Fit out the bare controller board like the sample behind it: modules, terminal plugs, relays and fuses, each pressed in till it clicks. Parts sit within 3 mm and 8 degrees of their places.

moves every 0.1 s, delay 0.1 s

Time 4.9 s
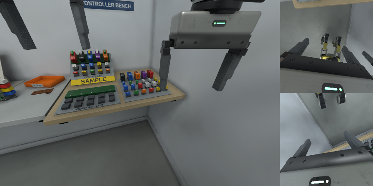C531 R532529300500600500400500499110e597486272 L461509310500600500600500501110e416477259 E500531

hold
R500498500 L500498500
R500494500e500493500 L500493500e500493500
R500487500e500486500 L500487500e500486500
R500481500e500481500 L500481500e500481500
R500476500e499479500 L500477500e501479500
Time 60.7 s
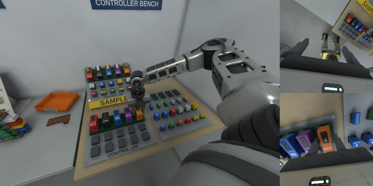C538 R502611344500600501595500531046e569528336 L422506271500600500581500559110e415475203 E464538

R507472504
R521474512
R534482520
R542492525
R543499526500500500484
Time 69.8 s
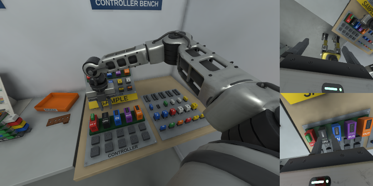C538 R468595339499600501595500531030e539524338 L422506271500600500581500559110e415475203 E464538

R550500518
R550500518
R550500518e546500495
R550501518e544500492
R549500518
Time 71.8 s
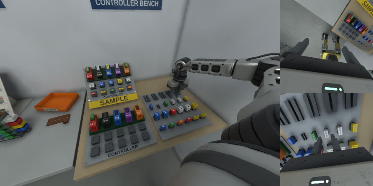C538 R559608372500600500595500531030e602536317 L422506271500600500581500559110e416475203 E464538

R500502500
hold
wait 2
R499510500
R499519500499500500500
R500520500e495499506
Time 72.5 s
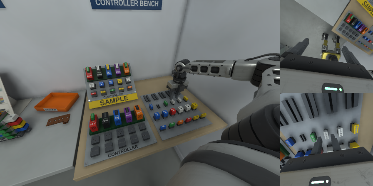C538 R558611372500600500595500531030e601536318 L422506271500600500581500559110e416475203 E464538

R500515500e497498504
R500508500e499499502
Re501500500
R500500500
R500500499500500500470
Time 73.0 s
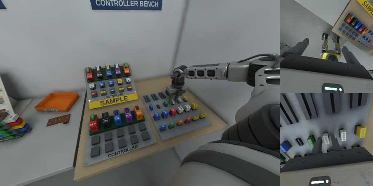C538 R558617372500600500595500531030e600536319 L422506270500600500581500559110e415475203 E464538

hold
hold
hold
hold
hold
R500494500
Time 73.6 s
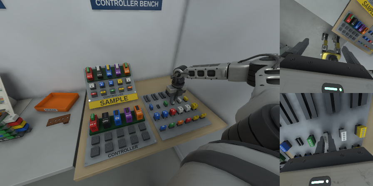C538 R558617371500600500595500531013e600536319 L422506271500600500581500559110e415475203 E464538

R500487500
R498479500
R494473498
R482469494
R471470489
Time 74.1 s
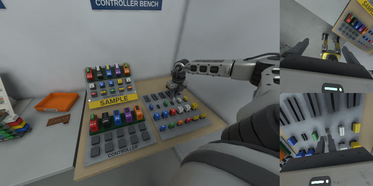C538 R555605370500600500595500531013e601535317 L422506271500600500581500559110e415475203 E464538

R461478486
R455487483e483490515 Le501500500
R452494482
R452498483
R452501482
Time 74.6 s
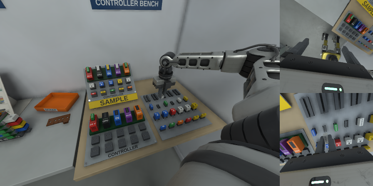C538 R531598362500600500595500531013e592530325 L422506271500600500581500559110e416474203 E464538

R452500482
R452500482
R452500482e463491517
R452500482
R452499482
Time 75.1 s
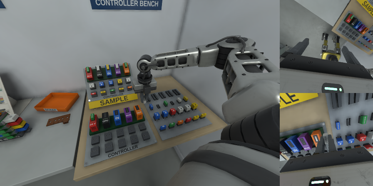C538 R505598352500600500595500531013e573526335 L422506271500600500581500559110e416474203 E464538

R452500482
R452500483
R452500483
R452500482e453498503
R453501482e454498500
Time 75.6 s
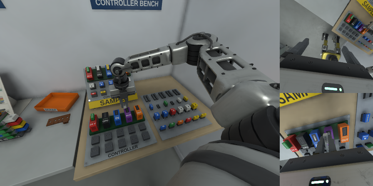C538 R479599342500600500595500531013e549525339 L422506271500600500581500559110e416474203 E464538

R456502483e456500497
R462503486
R470504490
R480504493
R488505495
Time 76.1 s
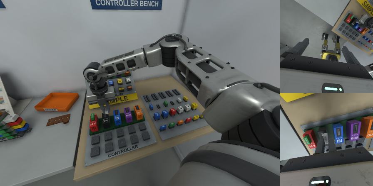C538 R461600335500600500595500531013e530527337 L422506271500600500581500559110e416474203 E464538

R495504498
R499502500
hold
hold
R500503500
R501506500
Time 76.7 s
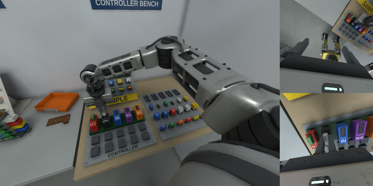C538 R459601334500600500595500531013e529528336 L422506271500600500581500559110e416474203 E464538

R501508500
R501509500
R500510500500500499500
R500512500
R500512500
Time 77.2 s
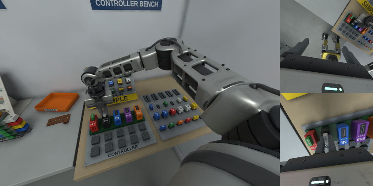C538 R459604335500600500595500531013e528529337 L422506271500600500581500559110e415474203 E464538

hold
R500505500
R500503500
hold
hold
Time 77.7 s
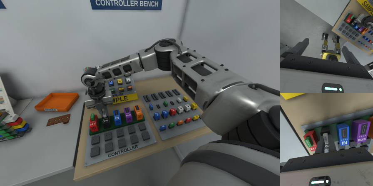C538 R459605334500600500595500531013e528529336 L422506271500600500581500559110e416474203 E464538

hold
R500500500
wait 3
R500500500500500500517
hold
hold
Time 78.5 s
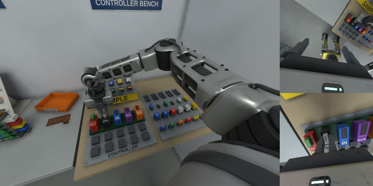C538 R459605334500600500595500531030e528529336 L422506271500600500581500559110e416474203 E464538

hold
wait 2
R500494500
R501487500
R507481503
R516479506
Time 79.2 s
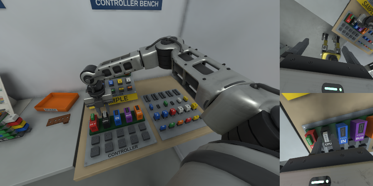C538 R461600335500600500595500531030e530527337 L422506271500600500581500559110e416474203 E464538

R530483511
R543491515
R549497517
R550499518
R550499518
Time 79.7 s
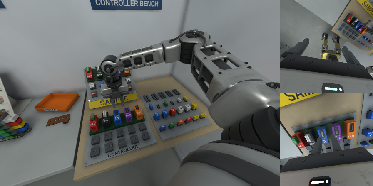C538 R482595343500600500595500531030e553524338 L422506270500600500581500559110e416474203 E464538

R550500518
R549500518e543502491
R549500518e542502488
R549500518e543504485
R550500518
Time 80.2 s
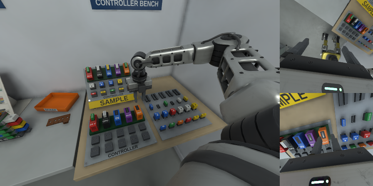C538 R509594353500600500595500531030e578526333 L422506271500600500581500559110e416474203 E464538

R550500518
R549500518
R549500518
R550500518
R550500518
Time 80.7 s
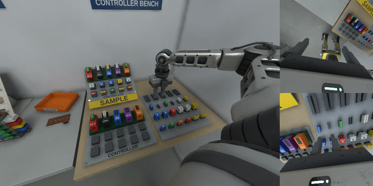C538 R536594362500600500595500531030e596531322 L422506271500600500581500559110e416474203 E464538

R550500518
R549500518
R549501518
R550502518
R549504518
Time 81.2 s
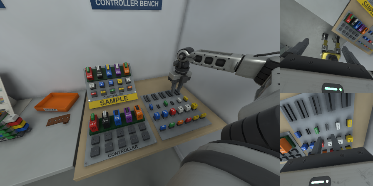C538 R563595372500600500595500531030e605535314 L422506271500600500581500559110e416474203 E464538

R546511517
R541518515
R529524511
R517525506
R508521503501500500500
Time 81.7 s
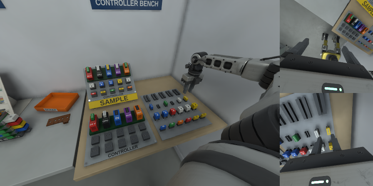C538 R582605379500600499595500531030e606536313 L422506270500600500581500559110e416474203 E464538

R503515501
R501507501
R500502500
hold
hold
R500510500
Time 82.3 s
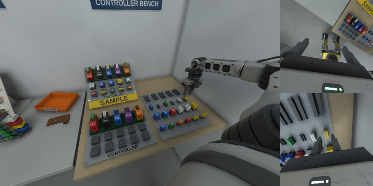C538 R583609379500600500595500531030e605537313 L422506271500600500581500559110e416474203 E464538

R499519500
R499520500
R500515500
R500508500
R500503500
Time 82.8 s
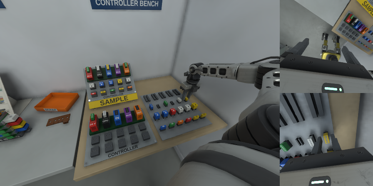C538 R583617379500600500595500531030e604537315 L422506271500600500581500559110e416474203 E464538

hold
R500500500500500500470
hold
hold
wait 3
R500494500
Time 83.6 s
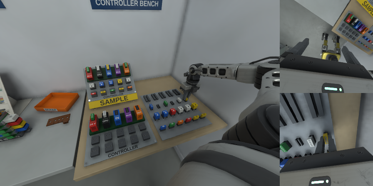C538 R582617379500600500595500531013e604537315 L422506271500600500581500559110e416474203 E464538

R500486500
R497477499
R492471497
R479468492
R466470487
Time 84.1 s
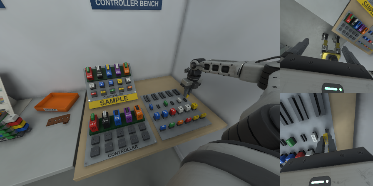C538 R580606378500600500595500530013e606536312 L422506271500600500581500559110e416474203 E464538

R455479484
R450490482
R448497481
R448499481
R447500481
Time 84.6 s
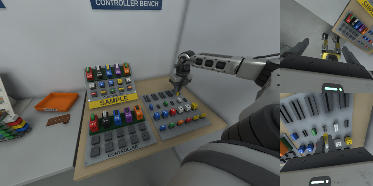C538 R555598369501600500595499531013e602535317 L422506271500600500581500559110e416474203 E464538

R447500481e479493519
R447500481e475492520
R447500480e473493521
R447500480e469493521
R447500481
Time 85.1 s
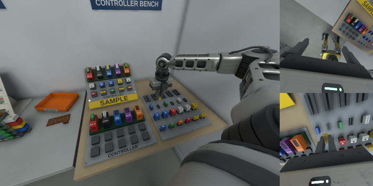C538 R526598358500600500595500531013e588532328 L422506271500600500581500559110e416475203 E464538

R448500482
R448500481
R448500480
R448500481
R449501481
